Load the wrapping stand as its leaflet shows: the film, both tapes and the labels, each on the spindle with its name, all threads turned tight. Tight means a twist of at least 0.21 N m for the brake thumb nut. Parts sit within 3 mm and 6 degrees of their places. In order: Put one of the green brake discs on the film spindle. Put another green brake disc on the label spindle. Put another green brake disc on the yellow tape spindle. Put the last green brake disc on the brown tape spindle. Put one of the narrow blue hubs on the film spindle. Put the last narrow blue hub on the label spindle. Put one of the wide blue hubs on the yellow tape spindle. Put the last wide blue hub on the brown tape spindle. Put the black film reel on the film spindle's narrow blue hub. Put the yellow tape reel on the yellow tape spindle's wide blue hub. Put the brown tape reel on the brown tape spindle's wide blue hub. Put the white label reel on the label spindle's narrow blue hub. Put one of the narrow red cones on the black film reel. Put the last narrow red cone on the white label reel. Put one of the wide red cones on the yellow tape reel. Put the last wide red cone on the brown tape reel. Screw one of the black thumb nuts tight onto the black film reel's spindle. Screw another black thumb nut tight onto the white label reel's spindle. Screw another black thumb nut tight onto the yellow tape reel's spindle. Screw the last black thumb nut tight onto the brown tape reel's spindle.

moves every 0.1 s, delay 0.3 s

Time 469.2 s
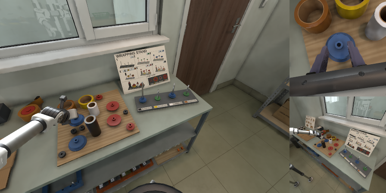C542 R394648369481577561595500530042e414567251

R497516515
R498518509
R499518503
R500516501
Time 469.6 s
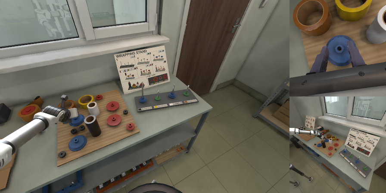C542 R394651373481577561595500530042e414570255

R500510500
R500503500
hold
R500500500501499500495
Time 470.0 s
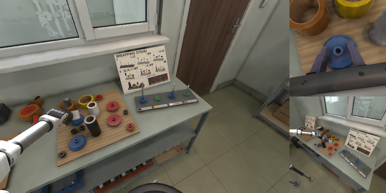C542 R393657374481577561595500530042e414574257

R500500500
R500500500500500500500
hold
R500500500500500500495
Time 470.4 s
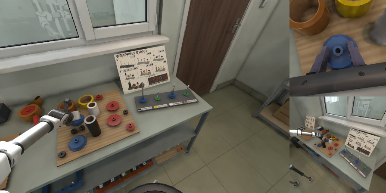C542 R393658374480576561595500531042e414574257

hold
R500500500500500500495
hold
R500500500500500500495
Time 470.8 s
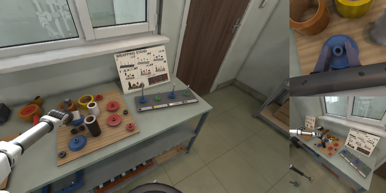C542 R393657374480577561595500530032e414574257

hold
R500500500500500500495
hold
R500500500500500500495
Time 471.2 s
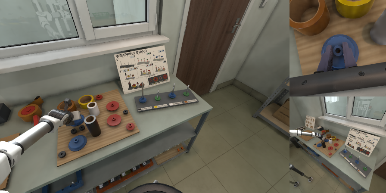C542 R393657374481577561595500530022e414574257

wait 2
R500488500
R501475500
R505460500500501500500
R511454500
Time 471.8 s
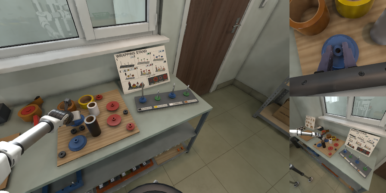C542 R393656374481577561595500530021e414573256

R520451501500501500500
R529454502500501500500e505471494
R538458503500502500500
R543463504
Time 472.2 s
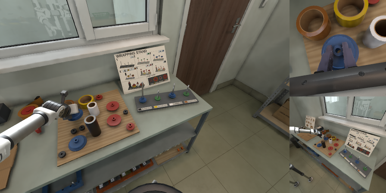C542 R397639374481577561595500530021e416562254

R547468505e505484502
R549472506500501500500e502495504
R551476507e502495508
R553479508500502500500e502498513
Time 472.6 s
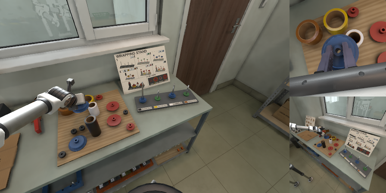C542 R413624376482576562596500528021e418552253

R554482509e501503517
R554485509e503501522
R554487511500501500500e506494527
R555489511500502500500e508494530
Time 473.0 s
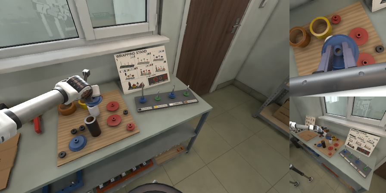C542 R434615379483576562596500527021e418552258

R555491513e506507534
R555493514e508510538
R555496515500501499500e513505542
R555498517e518498543
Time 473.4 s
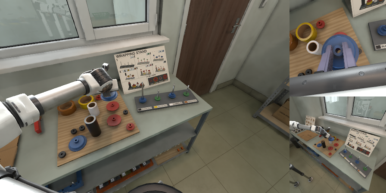C542 R456610384483576562597501525021e421551270

R554500518500502500500e521498544
R553502520
R552503522
R552505524500501499500
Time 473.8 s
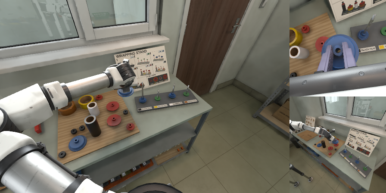C542 R478609391485576563597500524021e427552287

R550508526
R548511528500502500500
R545514531
R542516534
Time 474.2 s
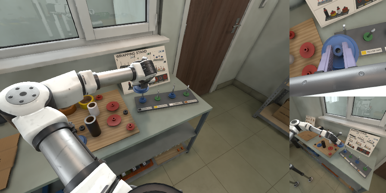C542 R498612400486577563597500523021e439553305

R537519537500501499500
R532520538
R523519533e529521522
R516514525501501500500
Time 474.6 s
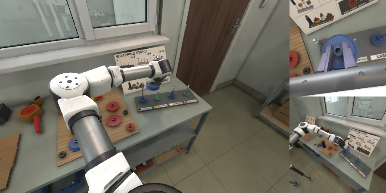C542 R515618414486577563598500521021e454558320

R507508514
hold
hold
hold
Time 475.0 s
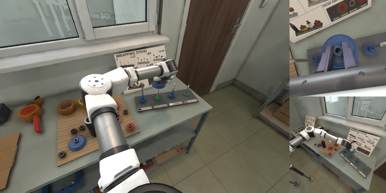C542 R523624424487577563598500520021e464564327

hold
R499507499
R499515498
R499521498
R499520499
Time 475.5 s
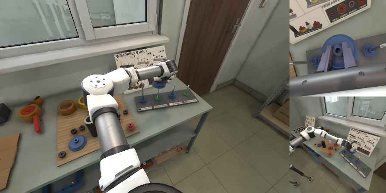C542 R523624424487576563598500520021e464565327

R500518500
R500516500
R500515500
R499517500
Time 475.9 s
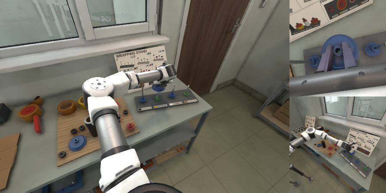C542 R522632424487576563598500520021e464569328

R500521501
R499525501
R499531501
R498533502
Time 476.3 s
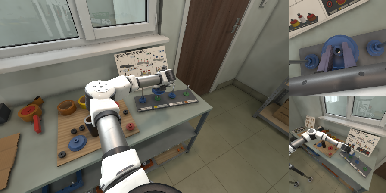C542 R522638424487577563598500520021e464572328

R498531502
R498522503500499500518
R498510502
R498504503500500500500
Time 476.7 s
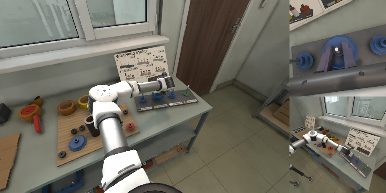C542 R522650423487577563598500520021e465578329

hold
hold
hold
hold
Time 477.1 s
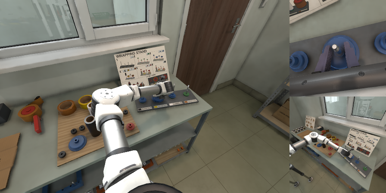C542 R522654424487577563598500520039e466580329

hold
R502493489
R504486481e489495495
R503487484
hold
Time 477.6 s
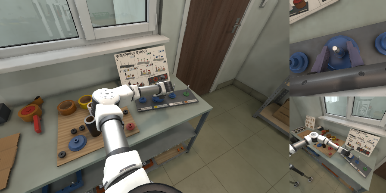C542 R522654424487577563598500520039e465579329

hold
R500501500
hold
R499500500
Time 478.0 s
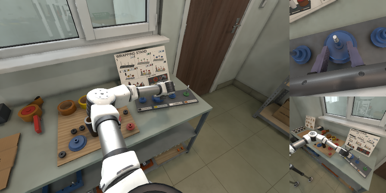C542 R523650419487577563598500520039e463578328

hold
R499500500
R499500500
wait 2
R499501500
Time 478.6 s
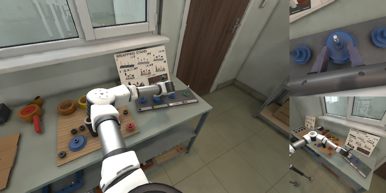C542 R523650419487577563598500520039e463578328

Re493571489
R499499496500499500503e501629474
R495493486e525658460
R488485475500497501500e544639454
R475483463500494501500e528595457
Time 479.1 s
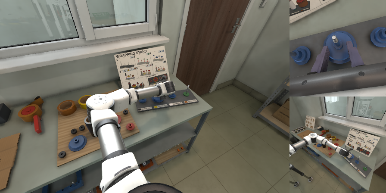C542 R525650418488577563598500518039e461597325

R463487455499493501500e503554462
R460486456500493501500
R462488458501495501500
R461489457500495501500
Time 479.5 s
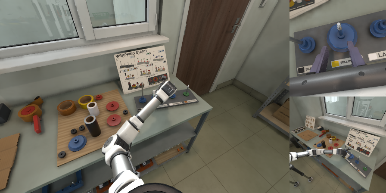C542 R518644406486577562597499523042e469634310

R460490458500495501500
R459491458500494501500
R458493459500494500500
R457494459499494500500
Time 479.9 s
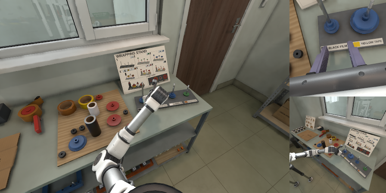C542 R504639389481576562596500529042e459639297

R457495460499495500500e486512461
R456496461499495501500e489513459
R455497461499495501500e492512458
R454497462499494500500e493511457
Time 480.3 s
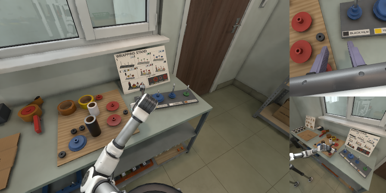C542 R487636373477576560593500536042e452644282

R454499463500494500500e496510456
R453500464500495500500e498509455
R452502465499495500500e501509455
R451503467499495500500e504507458
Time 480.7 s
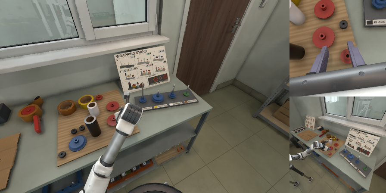C542 R469635358473576559591500543042e450649265

R450505469499495500500e506507460
R449507471500494500500e512509465
R449509473500494500500e526516476
R448511476500495501500e533519487
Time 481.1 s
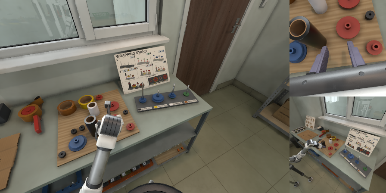C542 R450636345469577556588500548042e452652247

R448515480499495501500e532517496
R447518484499495500500e520510496
R451519489500495500500e512506498
R460517494500496500500e506503498
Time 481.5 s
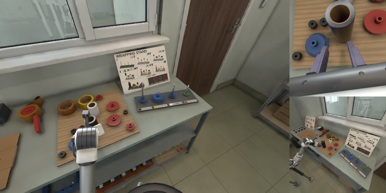C542 R429641336465576554584500554042e463659240

R473513497500497501500e502501499
R486507499500498501500e500500499
hold
hold
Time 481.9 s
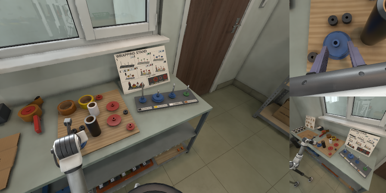C542 R413648332463577552581500558042e466660240

hold
hold
R497503508
R495507515
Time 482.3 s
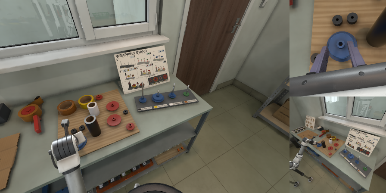C542 R412648332462576552581500559042e466660239

R494512515
R496515509e501500499
R498516504e506502497
R500515501
R501510500
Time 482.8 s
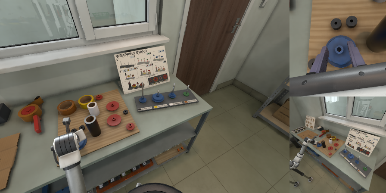C542 R410651337462577552581500559042e464660240

hold
hold
R499500500500500500495
hold
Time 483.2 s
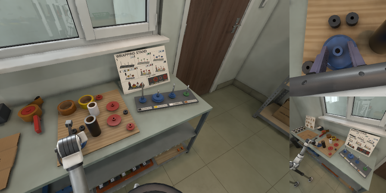C542 R410656338462576552581500559042e467661240

R500500500
R501500500500500500495
R500500500500500500495
R500500500500500500495
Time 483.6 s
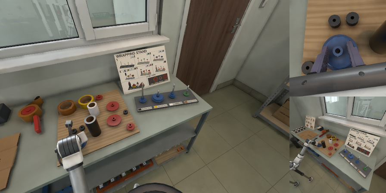C542 R410656338462576552581500559037e467661240

R500500500500500500495
R500500500500500500495
R500500500500500500495
R500500500500500500495
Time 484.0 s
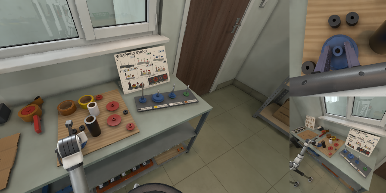C542 R410656338462576552581500559027e467661240

R500500500500500500495
hold
R500500500500500500495
hold
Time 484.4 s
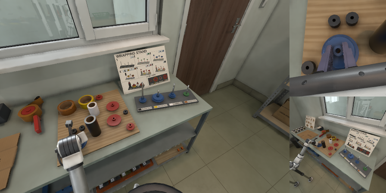C542 R410656338462576552581500559021e467661240

hold
R498500499 B500499500
R496500499 B502497500
R494500498 B503495500
R495500499 B503495500
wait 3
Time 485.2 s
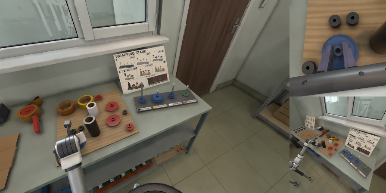C542 R408656337462576552581500559021e466660239

hold
hold
hold
hold
hold
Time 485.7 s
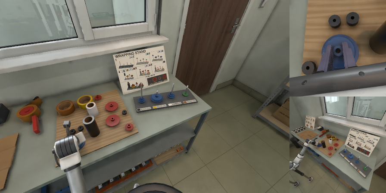C542 R408656337462576552581500559021e466660239

R497489503e490496504
R493476506e476488506
R488463511500502500500e459477508
R485455514e450468508
R488449519501503500500e441456505
R494447523501503500500e439445501
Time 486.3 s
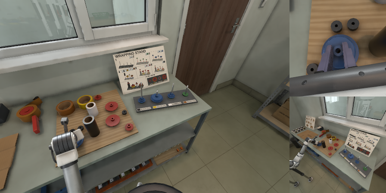C542 R405649339462577552581500559021e457656241

R502448526501504500500e442437502
R510450528500504500500e449434506
R520455529500503500500e461441514
R527460530500503500500
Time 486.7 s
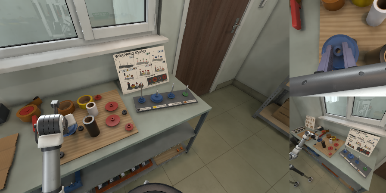C542 R402629348464577553583500556021e434635243

R534465531501503500500
R539470531501503500500
R543475530500503500500
R545478530500504500500e500482541
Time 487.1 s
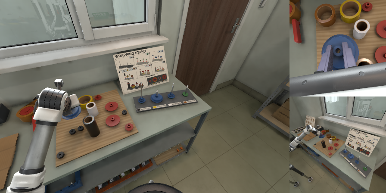C542 R412612360466577555585500552021e422616252

R547482529500504500500
R549485528500503500500
R550488527500503500500e504477537
R551490527500503500500e505473536
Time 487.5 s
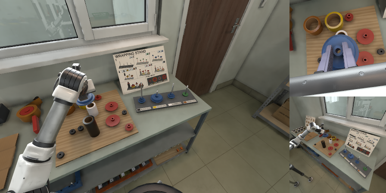C542 R430603372469577556588500548021e421608268

R551492526501503500500e508477535
R553494525500503500500e513481538
R553496525500503500500e513474536
R553497525500503500500e515474535
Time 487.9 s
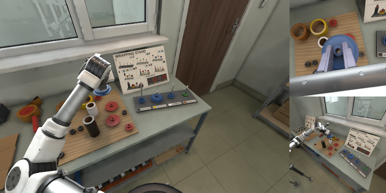C542 R450599382471576557589501545021e423598283

R552498524501504499500e520483535
R554499523500504499500e525491537
R554501523500503500500e528493537
R554502523500503500500
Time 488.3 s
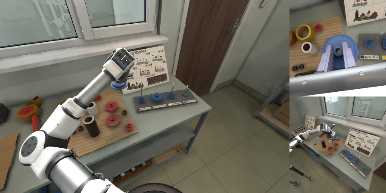C542 R471598392473576559591500541021e430589298

R553503522500503500500
R553504522500503500500
R554505522501503500500e537497531
R554505522501503500500
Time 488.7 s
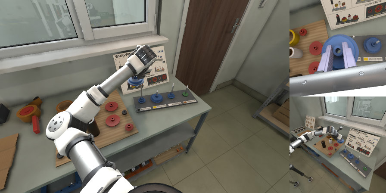C542 R492599402476577559593500538021e442586312

R554507521500503500500
R553507521500503500500
R554509520500504499500e542498522
R553510520501504499500e542501519
